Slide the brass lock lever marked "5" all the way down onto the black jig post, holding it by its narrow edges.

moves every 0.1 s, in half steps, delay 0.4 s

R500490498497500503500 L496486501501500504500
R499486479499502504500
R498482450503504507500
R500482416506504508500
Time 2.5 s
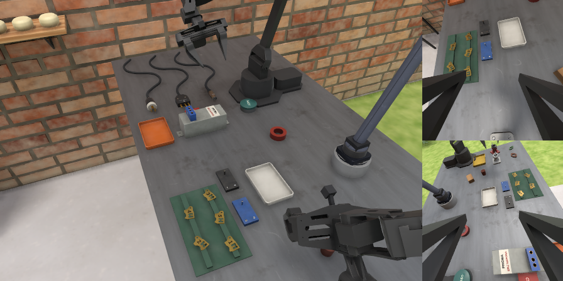C541 R497598445534564431407515468066 L537619334466569564594516531066

R500484387510504511500
R502488371514506511500
R504490363515508514500
R506492362517508514500
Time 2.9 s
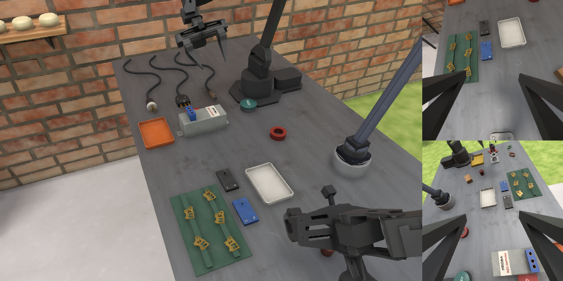C541 R497598442533565431406515470066 L537619334466569564594516531066

R503496365519508515500
R501502367521508515500
R499506366521508515500
R501514367521508515500
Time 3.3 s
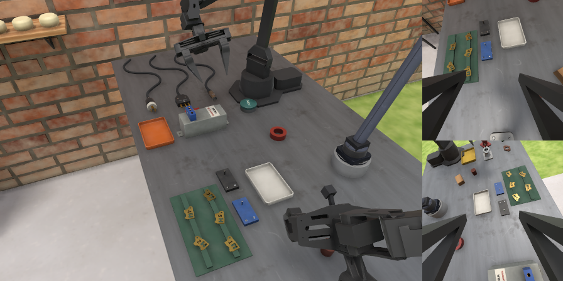C541 R498599423527573437404515475066 L537619334466569564594516531066

R502522369521508515500
R503532375521510515500
R502540379521510515500
R502552389521510515500
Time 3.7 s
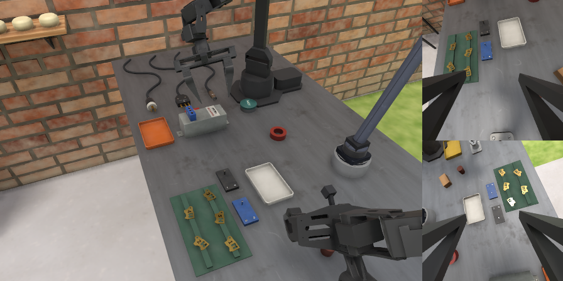C541 R498602402520583447402512483066 L537619334466569564594516531066

R504564398521508513500
R505578411520508513500
R506588421518508512500
R506594433516508512500
